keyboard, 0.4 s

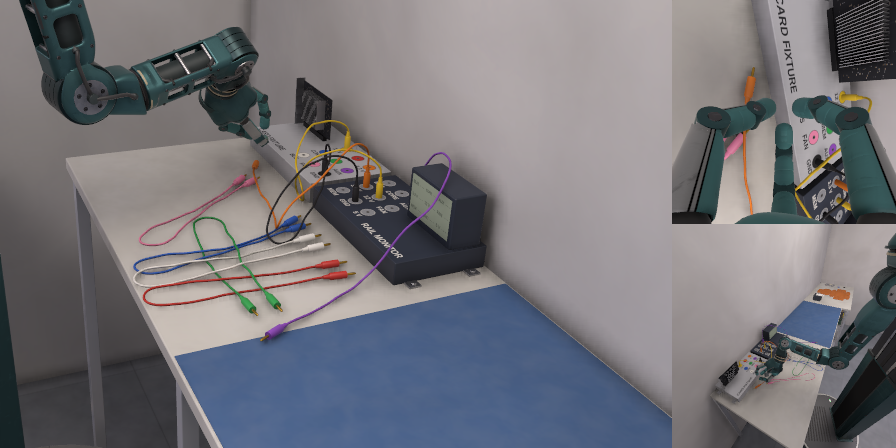R -111 589 1536, 42 72 55, 91 -34 -24, 19, tips 0 -18 153, 16 9 153, -16 9 152. Base. Camera 677, 3 45 89, 100 -6 0

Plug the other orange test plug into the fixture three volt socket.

> a7 f11 s12 i1 q21 l1 x15 thumb 0 7 0 index -4 -2 0 middle 4 -2 0
